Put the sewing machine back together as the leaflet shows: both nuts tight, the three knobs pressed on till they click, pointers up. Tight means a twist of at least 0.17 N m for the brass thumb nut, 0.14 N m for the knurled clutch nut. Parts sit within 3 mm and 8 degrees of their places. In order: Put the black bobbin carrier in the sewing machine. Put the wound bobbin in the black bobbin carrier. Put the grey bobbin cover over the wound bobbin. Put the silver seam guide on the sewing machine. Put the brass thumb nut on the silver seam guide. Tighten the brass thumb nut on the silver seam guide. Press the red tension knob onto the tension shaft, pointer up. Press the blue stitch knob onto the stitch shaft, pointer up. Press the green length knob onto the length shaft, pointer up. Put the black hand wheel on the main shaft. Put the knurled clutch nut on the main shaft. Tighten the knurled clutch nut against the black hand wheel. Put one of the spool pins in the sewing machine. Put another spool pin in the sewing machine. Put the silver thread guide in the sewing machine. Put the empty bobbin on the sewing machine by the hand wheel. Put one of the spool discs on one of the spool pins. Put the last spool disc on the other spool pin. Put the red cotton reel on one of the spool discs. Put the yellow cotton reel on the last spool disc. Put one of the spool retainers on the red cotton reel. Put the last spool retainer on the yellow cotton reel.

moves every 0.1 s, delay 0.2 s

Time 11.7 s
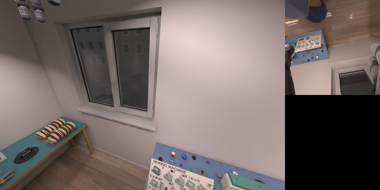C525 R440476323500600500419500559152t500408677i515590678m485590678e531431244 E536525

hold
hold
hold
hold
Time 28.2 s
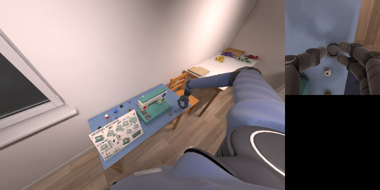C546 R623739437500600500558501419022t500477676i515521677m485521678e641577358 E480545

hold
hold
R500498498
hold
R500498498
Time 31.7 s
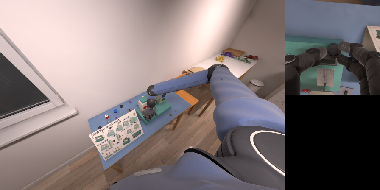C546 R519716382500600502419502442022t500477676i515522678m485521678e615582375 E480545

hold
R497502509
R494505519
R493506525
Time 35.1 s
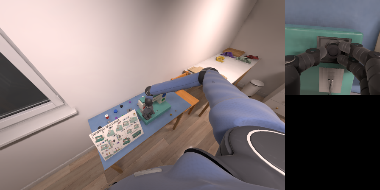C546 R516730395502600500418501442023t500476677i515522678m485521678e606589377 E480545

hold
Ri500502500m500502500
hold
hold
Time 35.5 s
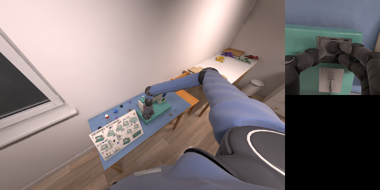C546 R516730395502600500418501442028t500474677i515525678m485524678e606589377 E480545

hold
R499497499
R499488499
R499479499
R499473499e504485502
R499473499m500501500
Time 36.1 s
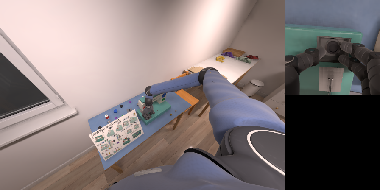C546 R516727395501600500418501442028t500474677i515525678m485524678e607587377 E480545

R500483499t500499500
R500493499
hold
R499499499
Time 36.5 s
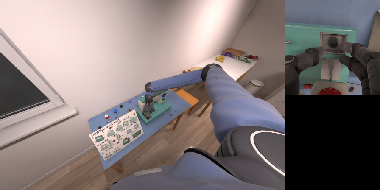C546 R516719395501600500418501442029t500474677i515525678m485525678e608582378 E480545

hold
hold
R499487499t500499500i500501500m500501500
R499474499
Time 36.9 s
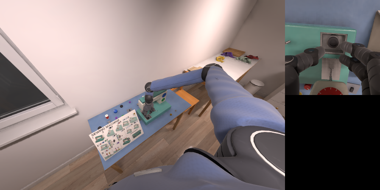C546 R516719395502600500418501442030t500473677i515525678m485525678e608583378 E480545

R500459499
R501448498e510473500
R503438499500499499500e511467500
R505433499499498499500e513466498
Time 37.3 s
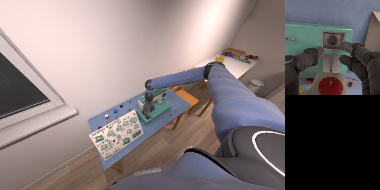C546 R516706395501600500418501442031t500472677i515526678m485526678e612574377 E480545

R507431502499497499500e515465496
R509432507499496499500e514467495
R508438517499495499500e509470497
R505445529499493499500
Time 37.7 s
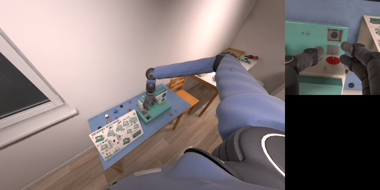C546 R519678396501600501421501439031t500472677i515526678m485526678e618559376 E480545

R500456543499492499500
R495466554498492499500e482478509
R489479560499492499500e468467514
R486488563500492499500e458459516
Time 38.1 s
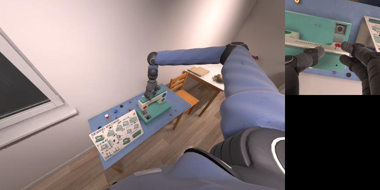C546 R520657410501600499427500431031t500472677i515526678m485526678e616549377 E480545

R484499563500491499500e453473517
R483510562501491500500e450496518
R483523559501492500500e449513518
R483532555501492500500e447522517
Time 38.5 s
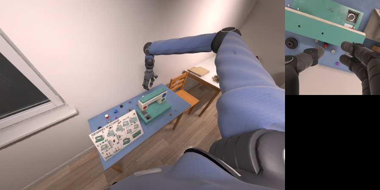C546 R515655437502600497437499423031t500472677i515526678m485526678e596538384 E480545

R486543548501491500500e450527514
R491550541502491500500
R501555528502492500500
R511558516502493500500
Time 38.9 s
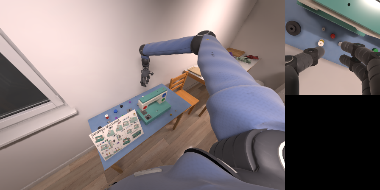C546 R509670460502600495447497415031t500472677i515526678m485526678e574547390 E480545

R519562505502494501500
R521564498502495501500e497539499
R519566493501497500500
R514566492501498500500
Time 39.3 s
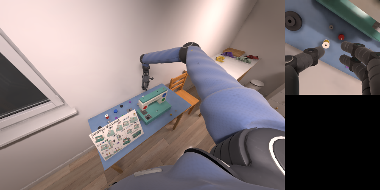C546 R514696467502600496456497410032t500472677i515526678m485526678e570562390 E480545

R510561492
R507553494
R503540495
R502528495
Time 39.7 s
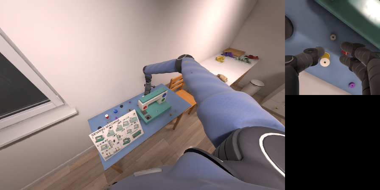C546 R520722465502600496458497409032t500472677i515526678m485526678e566579389 E480545

R501514496
hold
hold
hold
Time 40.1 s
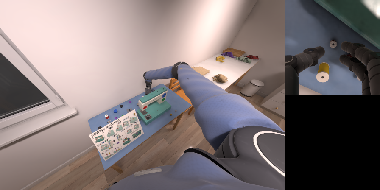C546 R520733465502600496458498409032t500472677i515526678m485526678e564585388 E480545

R501511499
R502523499
R501526497
R500520498
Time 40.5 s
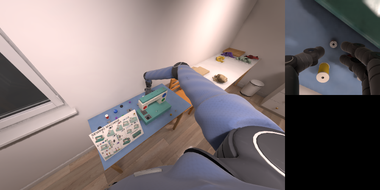C546 R521737465502600496458498409032t500472677i515526678m485526678e561589387 E480545

R500514498
R500508498
hold
R500500498
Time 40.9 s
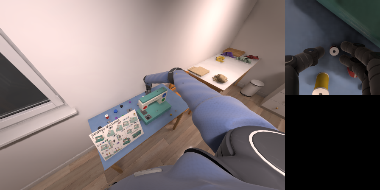C546 R521745465502600496458498409032t500472677i515526678m485526678e558595385 E480545

R500499498
hold
hold
R500500498
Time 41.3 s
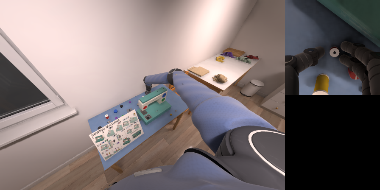C546 R521746465502600497458498409031t500472677i515526678m485526678e558595386 E480545

R500501498
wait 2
R499500498t500504500i500494500m500495500
R498500497
Rt500505500i500494500m500495500
Rt500505500i500494500m500495500
